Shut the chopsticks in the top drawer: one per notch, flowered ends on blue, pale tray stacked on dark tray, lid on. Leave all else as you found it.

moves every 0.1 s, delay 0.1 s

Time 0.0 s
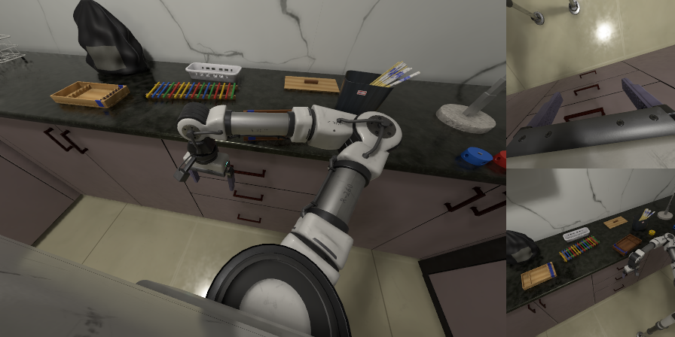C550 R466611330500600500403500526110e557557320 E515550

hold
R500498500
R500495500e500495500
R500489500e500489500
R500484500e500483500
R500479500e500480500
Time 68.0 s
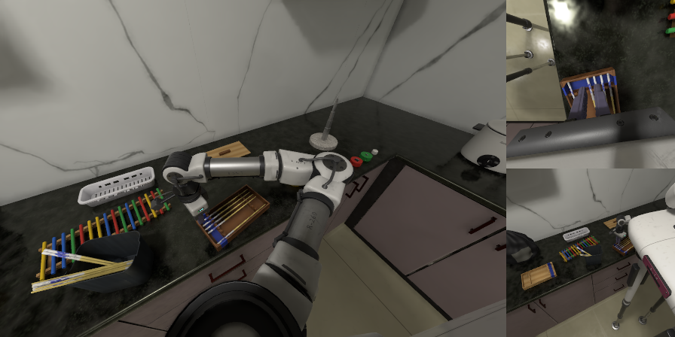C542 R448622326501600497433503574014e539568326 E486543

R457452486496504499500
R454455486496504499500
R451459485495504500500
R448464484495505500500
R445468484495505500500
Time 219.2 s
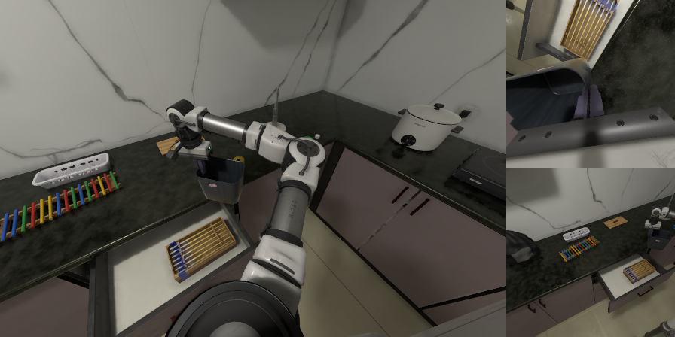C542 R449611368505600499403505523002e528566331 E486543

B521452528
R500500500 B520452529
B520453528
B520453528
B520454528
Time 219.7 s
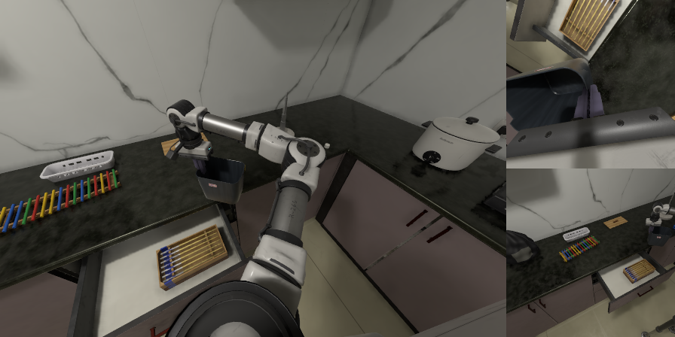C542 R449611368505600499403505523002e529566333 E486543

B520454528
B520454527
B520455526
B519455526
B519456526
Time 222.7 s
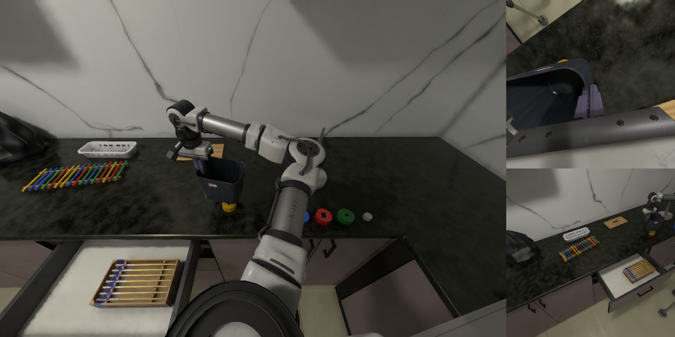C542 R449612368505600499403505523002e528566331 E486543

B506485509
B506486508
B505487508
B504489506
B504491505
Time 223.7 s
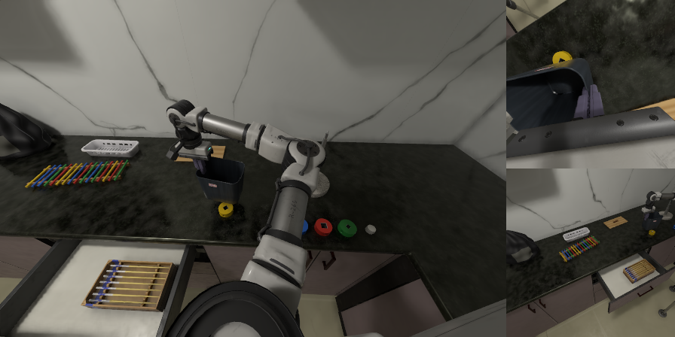C542 R449612368505600499403505523002e528566331 E486543

B503498500
B514495500
B529491500
B543487501
B550484501
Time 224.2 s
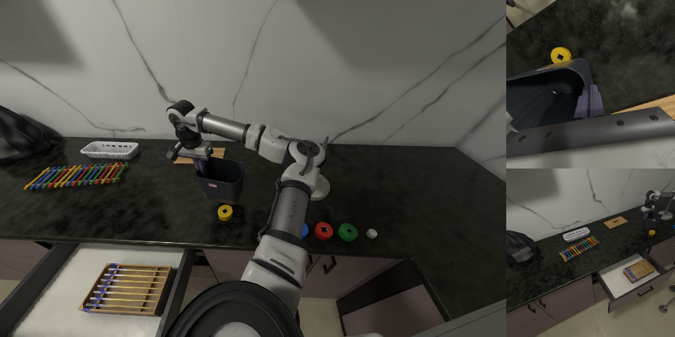C542 R449611368505600499403505523002e528566331 E486543

B548484501
B539487500
B525492500
B510497500
hold
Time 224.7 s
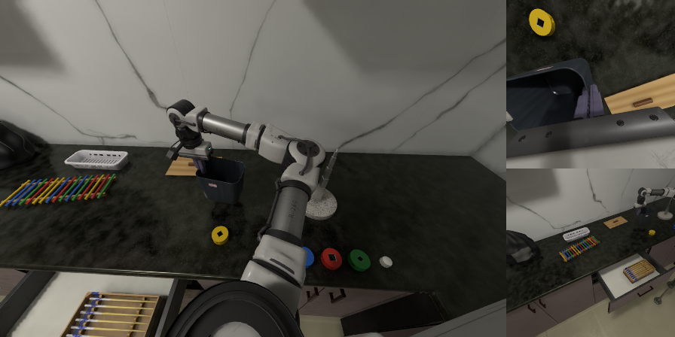C543 R449612368505600499403505523002e528566330 E486543

hold
hold
hold
hold
hold
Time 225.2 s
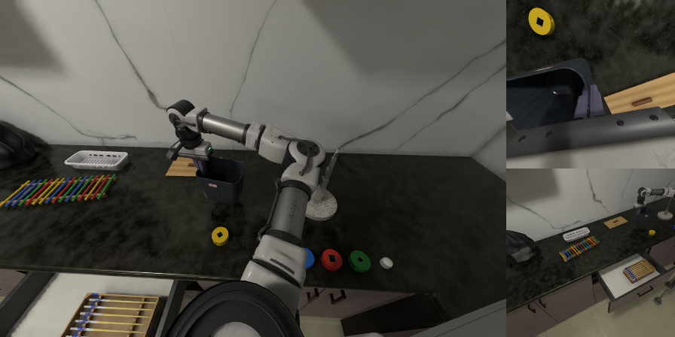C542 R449612368505600499403505523002e528566331 E486543

hold
hold
R502508504
R504517507
R503526506
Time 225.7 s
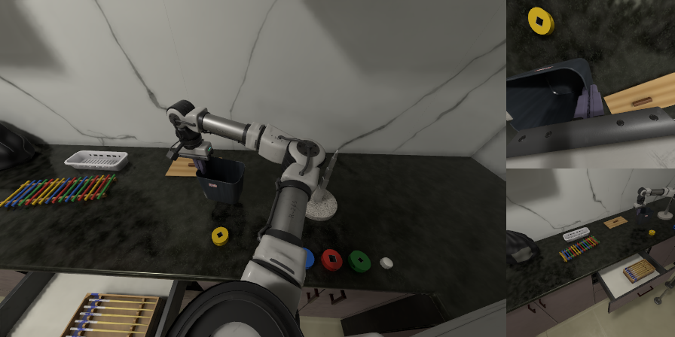C542 R449615370505600499403505523002e529568331 E486543

R501529502500501499500
R500525500
R500518500
R500513499
R500511499
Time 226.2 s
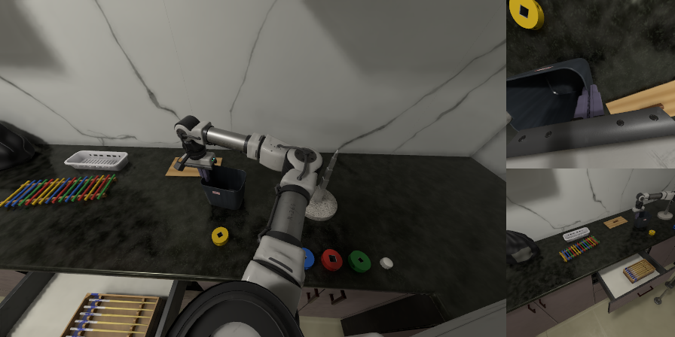C542 R450627370505600499403506524002e529573332 E486543

R500506500
hold
R500502501
hold
R500502500501500502522
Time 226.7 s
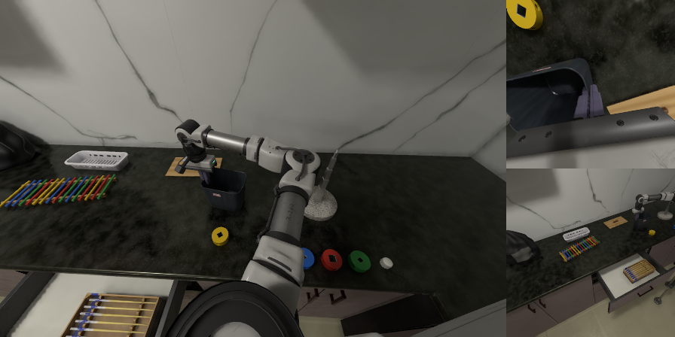C542 R450628370507600498403507524002e528573332 E486543

hold
hold
R500502501
hold
hold
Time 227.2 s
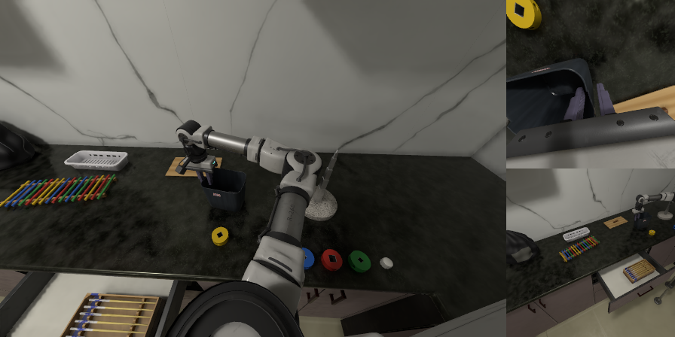C542 R450629370505600498403505524024e529574332 E486543

hold
hold
R500486500
R500471500500500500506
R500457500
R499454502499502500500e493470499
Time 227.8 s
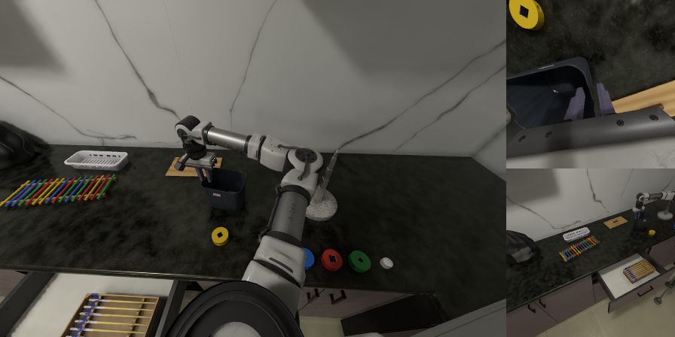C542 R450621370505600499403505524024e529569331 E486543

R493462516496514502500e483469502
R486475533493527504500
R480490545492537507500
R477501551491542509500
R476509555492544510500
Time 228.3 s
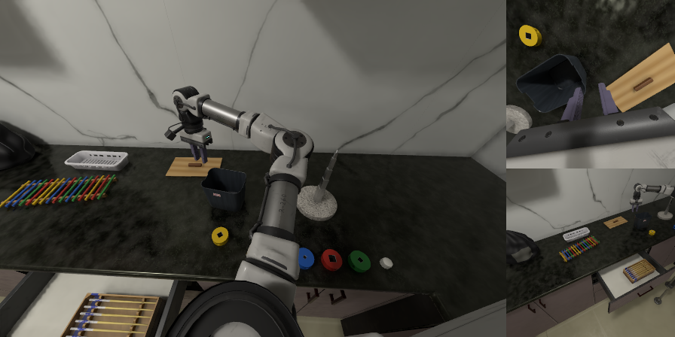C542 R442607387492599487425503566030e514563335 E486543

R476514556494545511500
R475521557497544513500
R477525555499542513500
R483524544500533510500
R488520531501523507500
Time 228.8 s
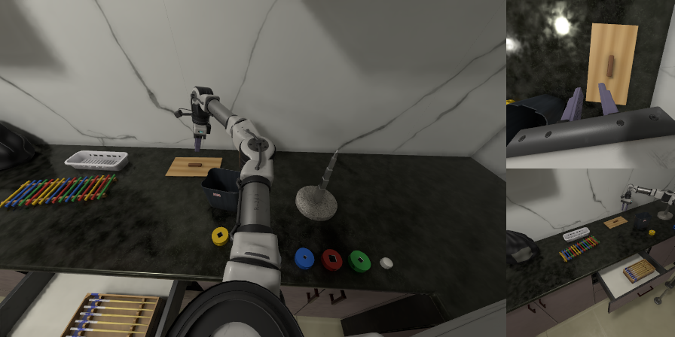C542 R431615412466594493484501599030e497571339 E486543

R493512518501513504500
R497506509501506502500
R499502503501502500500
hold
hold
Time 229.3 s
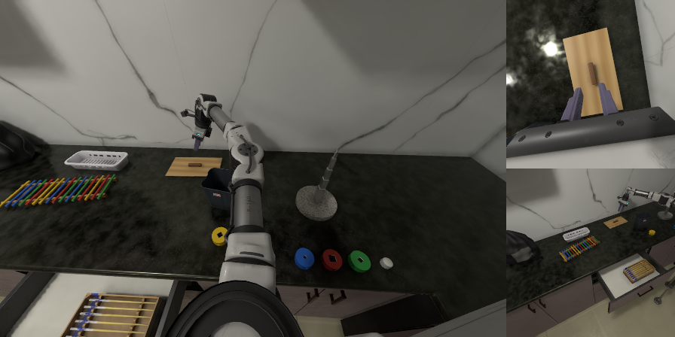C542 R428620419461592500501500600030e494573339 E486543

hold
R493515501500500500497
R486532502500500500497
R480545503
R480547503
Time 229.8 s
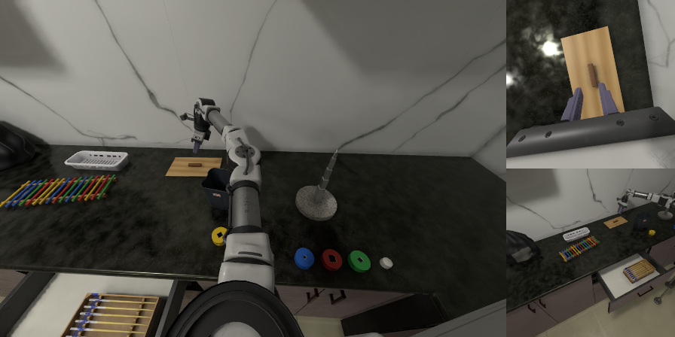C542 R425628419461592500501500600030e488579339 E486543

R484541502
R490533501
R495525501
R498521501
R500512501
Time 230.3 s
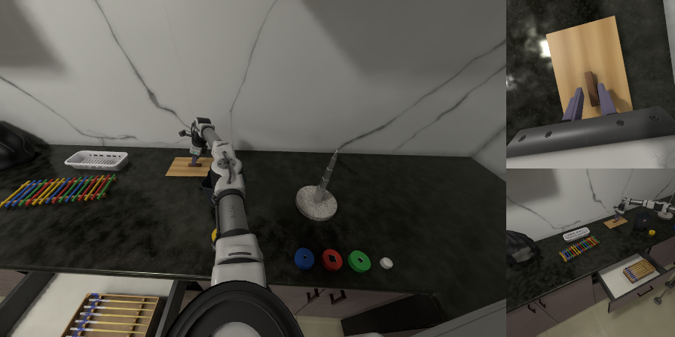C542 R419648420461592500501500600027e478587337 E486543

hold
hold
R500499500500501500473
hold
hold
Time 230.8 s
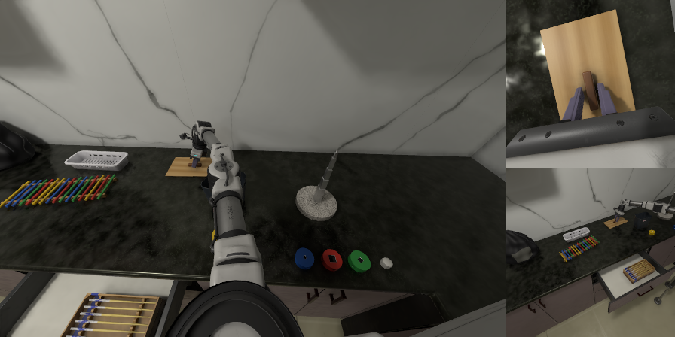C542 R419649420461592500502500600027e478587337 E486543

hold
hold
hold
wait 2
R499487497500498500500
R498475493500494500500
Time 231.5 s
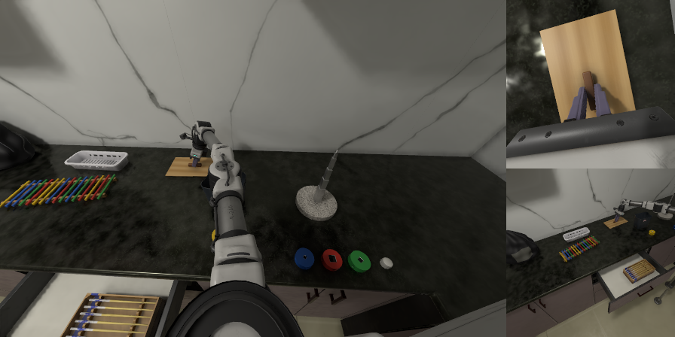C542 R418647419461592500501500600016e479586337 E486543

R496473482500485500500
R493480471500477501500
R491486465500473501500
R492489464499472500500
R492490464499471499500
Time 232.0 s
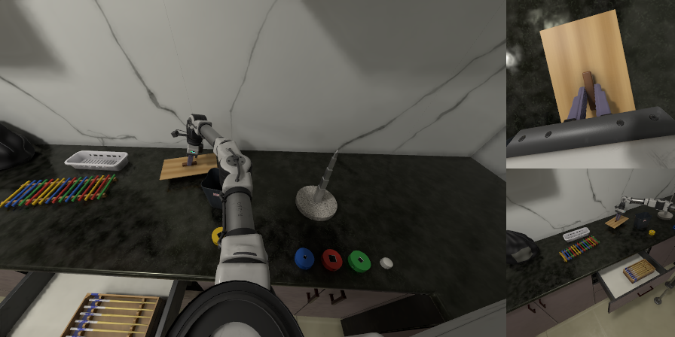C542 R415637406464592486463500593016e487583339 E486543

R492491464499471500500
R492491464500471500500
R493492464500472500500
R493493464500472500500
R493494465499472500500
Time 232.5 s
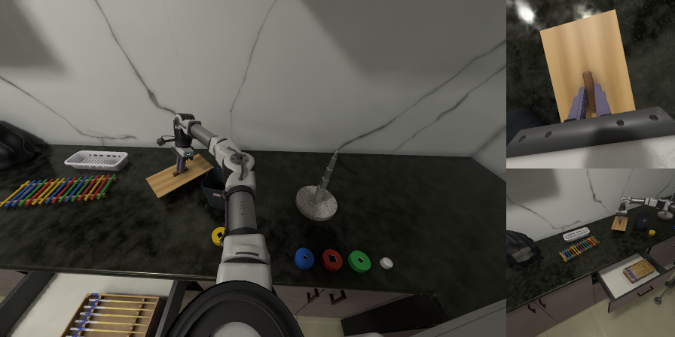C542 R411633387476592470421500562016e489582339 E486543

R493494466499471500500
R493494466499471500500
R493494466500472500500
R493495466500472500500
R494496466500472499500
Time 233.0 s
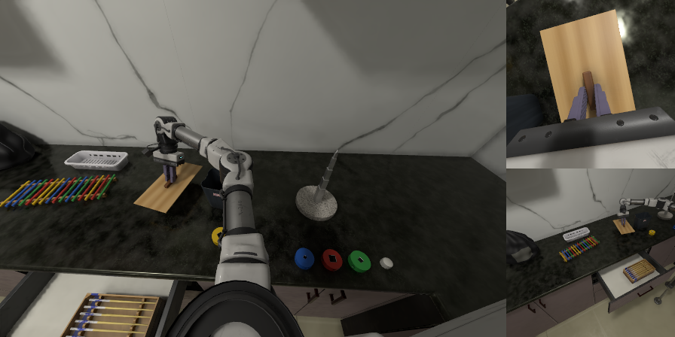C542 R408631371492592462402500519016e486580339 E486543

R494497467499472499500
R494497468499472500500e490493500
R493497468500472500500e491485498
R494496468500472500500e490477498
R494497467499472500500e487481498
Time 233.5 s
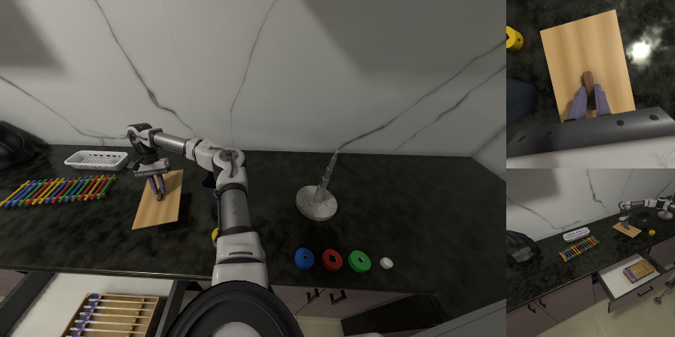C542 R405630353513592463405500468016e481575338 E486543

R493498468499472500500e486486497
R493498469500472500500e486483496
R493498469500472500500e485486496
R493498469500472500500e485492496
R492499469500472500500e484496496
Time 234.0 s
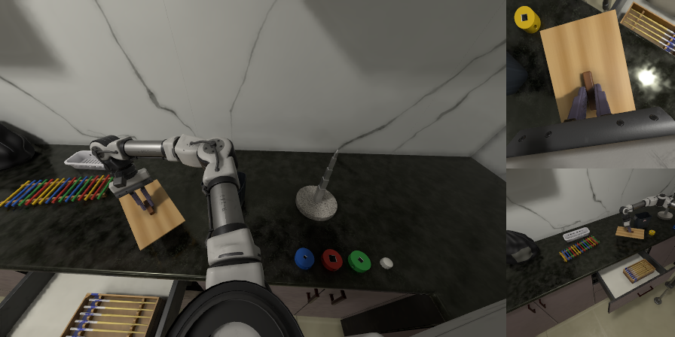C542 R402629337529592474434500425016e474568336 E486543

R492499470500472499500e484497495
R492498470500472500500e483496495
R492499470499472500500e482495494
R493499474499476500500e486496495
R494499479500481500500
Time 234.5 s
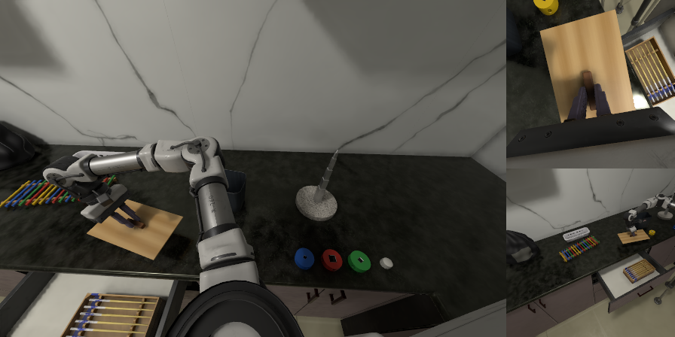C542 R397629320538592493483500401016e465566333 E486543

R496499487500488500500
R497499493500494500500
hold
hold
R500499500500500500500
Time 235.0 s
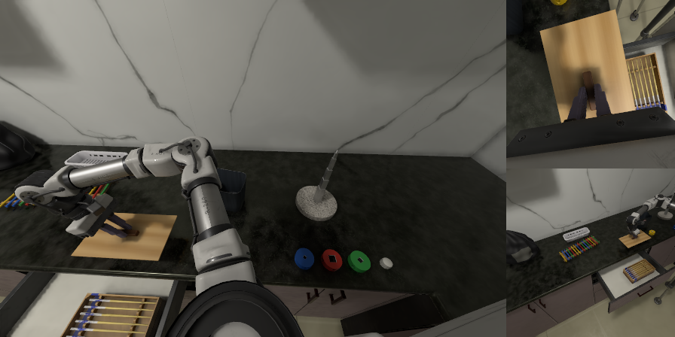C542 R396629316539592498495500400016e463566333 E486543

hold
R500500498
R495502486
R490504471
R485505457
R484506449
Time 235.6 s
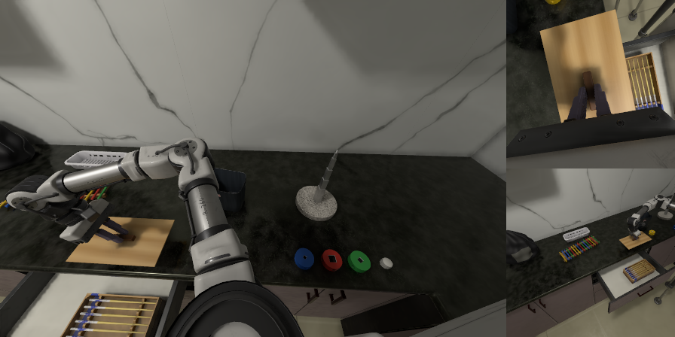C542 R393630308539592498495500400016e457567330 E486543

R483507446
R482508447
R482508447
R482509447500499500500
R484516452
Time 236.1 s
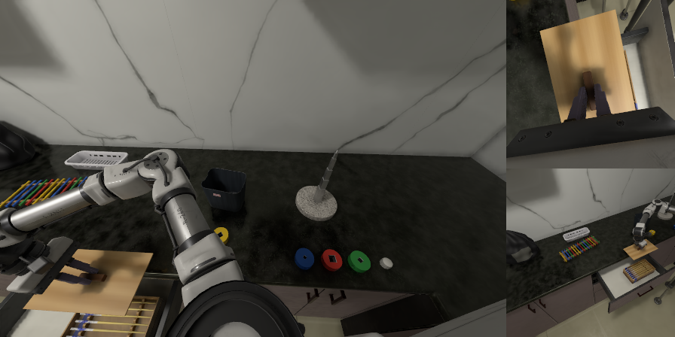C542 R383635277539592499495501400016e441571321 E486543

R487526460
R492538476
R496546490499500500500
R499550498
R500551500
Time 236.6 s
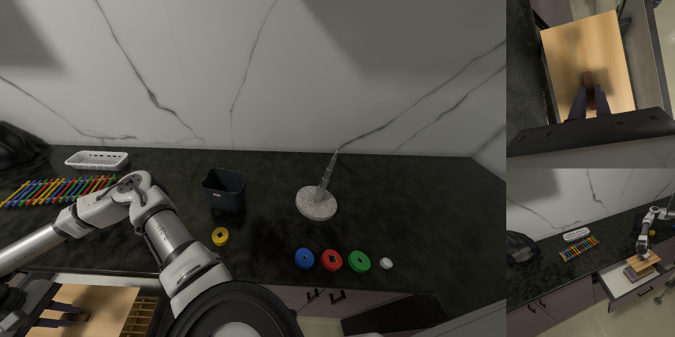C542 R380652266539592498496500400016e432582315 E486543

R500552501
R500550501
R500541500
R500529500
R500516500
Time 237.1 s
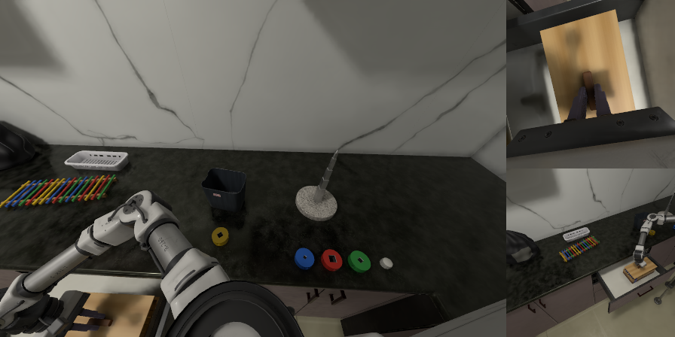C542 R380679266539592498496500400016e431595311 E486543

R500507500
hold
hold
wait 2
R502498499497500499500
R503498497494500497500
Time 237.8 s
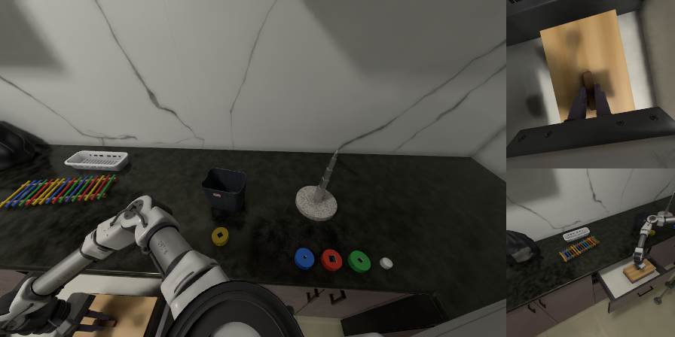C542 R380681266539592498496500400016e431596311 E486543

R502500498495500497500
R501502500497500498500
R500502500
R499502500
R496501500
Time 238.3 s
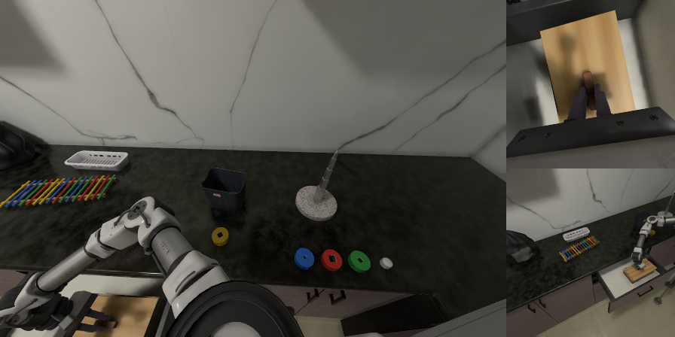C542 R380681265542590492495494400016e431598311 E486543

R493501500
R494500500
R497501500
R499501500500500501500
R500502500500500502500
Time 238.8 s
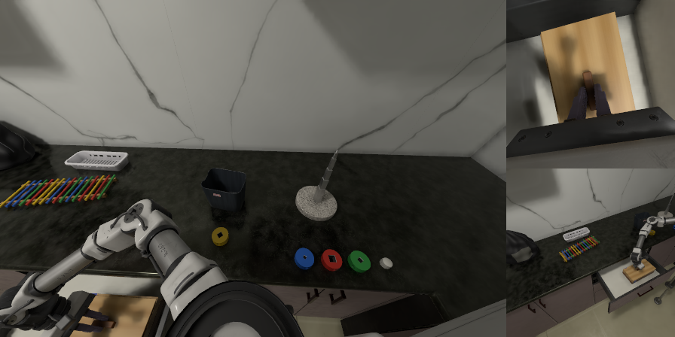C542 R378682265542591492496493400016e430598310 E486543

R500502500500500502500
R500503501500500503500
R500504504
R501504508
R501504508
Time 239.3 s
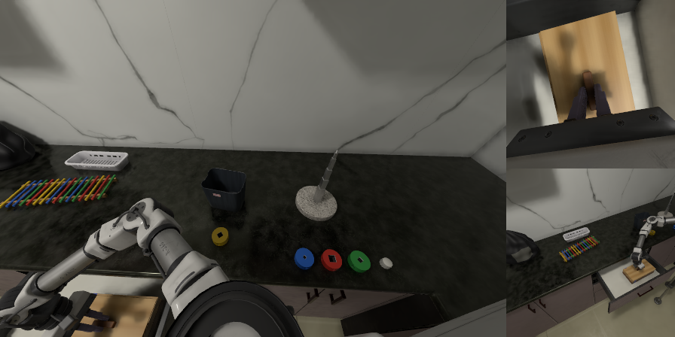C542 R378682266539592492496493400016e431598311 E486543

R500504505501500500500
R500503501502500500500
R500504500503500500500
R500505500503500500500
R500507500504500500500
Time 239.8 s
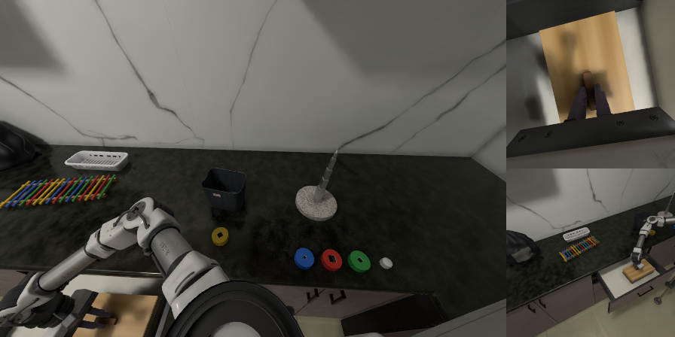C542 R378683267539592496495497400016e430598310 E486543

R501508500
hold
hold
R501504500
R501502500500500501512
hold
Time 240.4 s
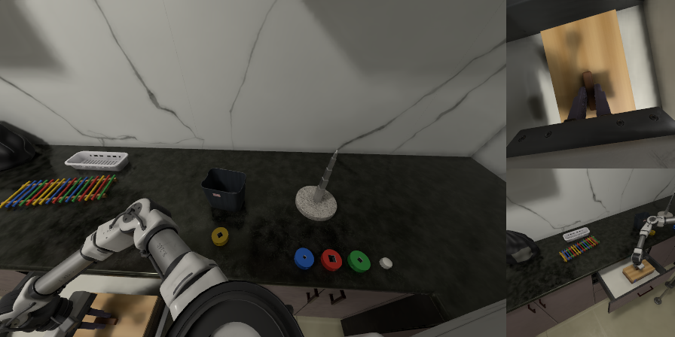C542 R378683267539592498496500400016e430597310 E486543

hold
R500501500
R500498500
R500490500500500500500
R499480500
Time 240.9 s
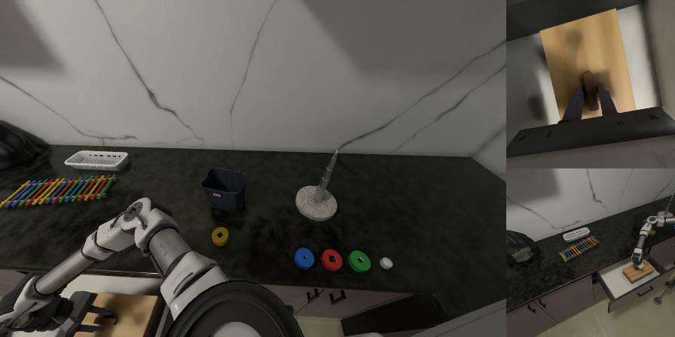C542 R379683267539592498496500400028e430596310 E486543

R494469500
R490463500
R487458500
R487457501
R489464501
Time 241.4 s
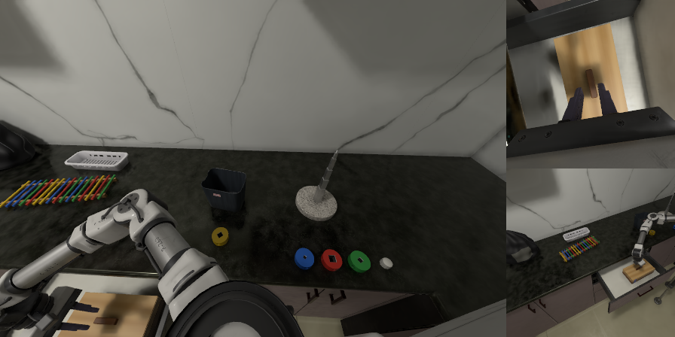C542 R373662267539592498496500400028e429586311 E486543

R493475500
R496487500
R498494500
hold
hold
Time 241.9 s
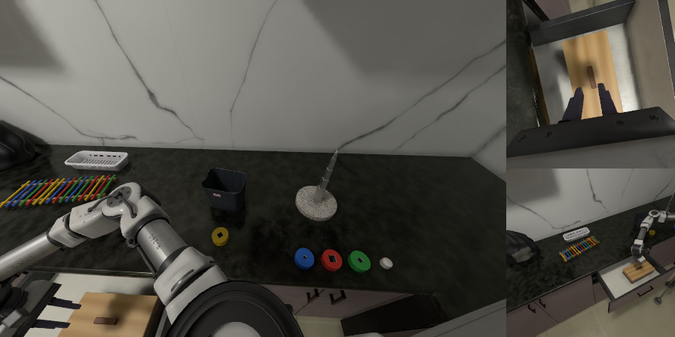C542 R371655267539592498496500400028e428583310 E486543

hold
R499490496501500500500
R498481489503500501508
R495483471508499503500
R493492454512497504500
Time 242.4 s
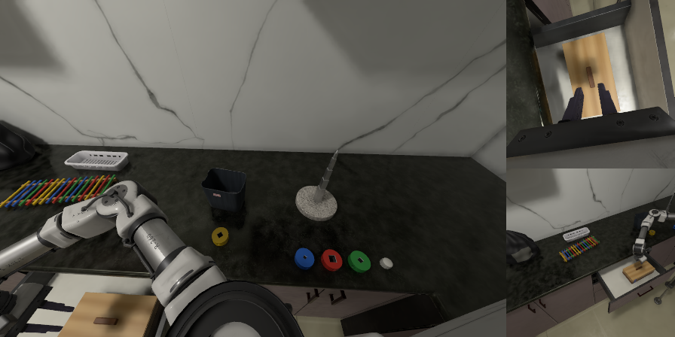C542 R370649259536593506497507400036e425579307 E486543

R492498443514497505500e468485456
R491499440515497505500e468489449
R491499440515497506500e468493441
R490500440515497506500
R490505441516497506500
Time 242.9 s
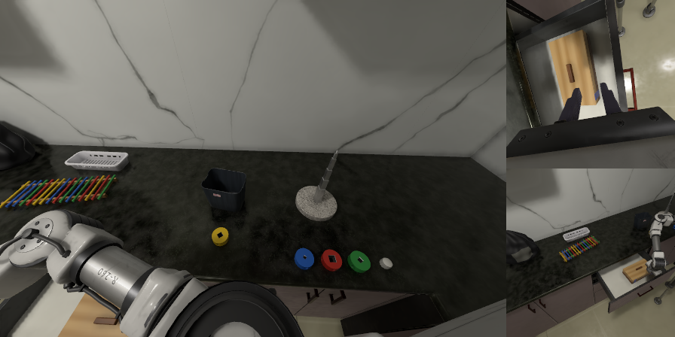C542 R366649231528591530500532405036e409574280 E486543

R490508443518496507500
R492521450519496507500
R493532460520496507500
R494543474519496507500
R496549485518496507500
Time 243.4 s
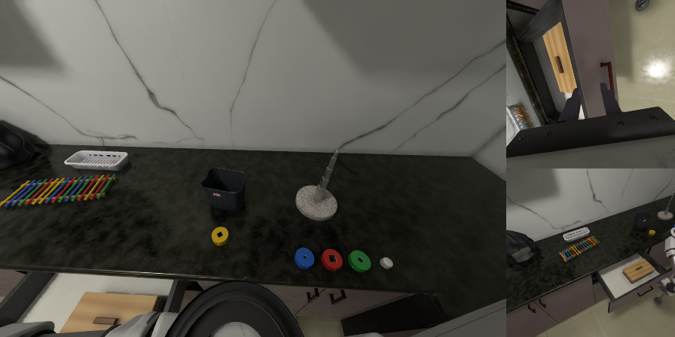C542 R362661208514578561500562421036e404583241 E486543

R497552495516496506500
R498551501514496506500
R498542503511497505500
R498531502508498503500
R499518502505498501500
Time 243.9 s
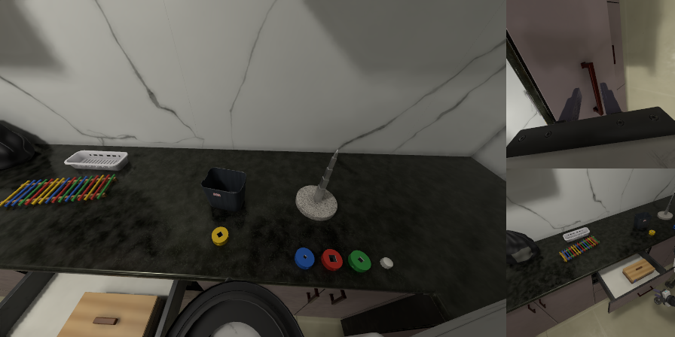C542 R361685207504561579497579439036e412603219 E486543

R500509501502499501500
hold
hold
hold
R500506512
R500513523
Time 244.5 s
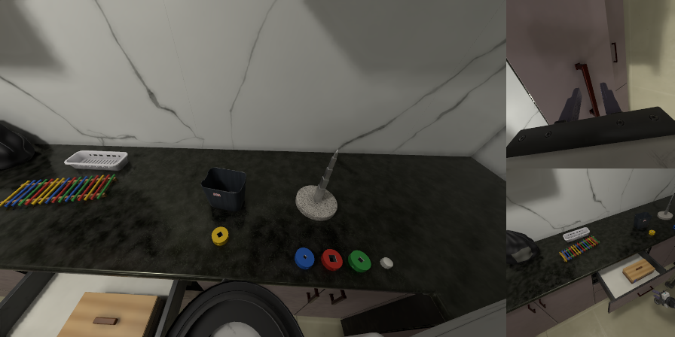C542 R361686207503561580497580440036e413605219 E486543

R500516528
R501515524
R501513521
R501511516
R500508510
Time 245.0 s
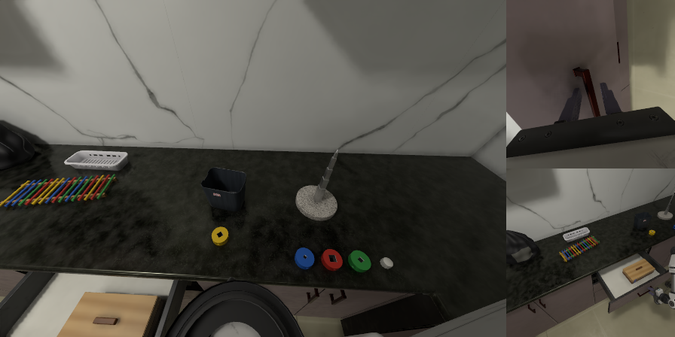C542 R361693219503560580497580440036e410607228 E486543

R500506506499500500464
hold
R500500500500500500500
hold
R499502498
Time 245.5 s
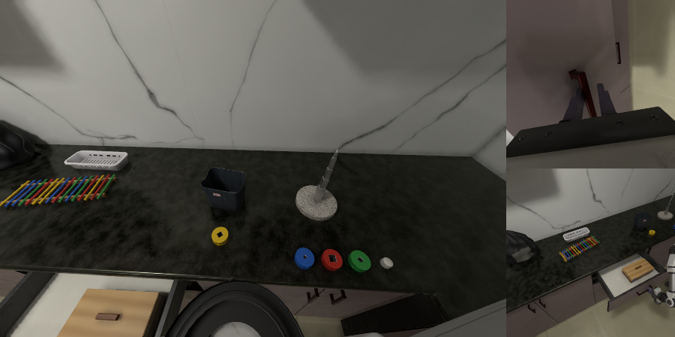C542 R361694221504560580497580440015e410607229 E486543

hold
hold
hold
R500504514
R501504531
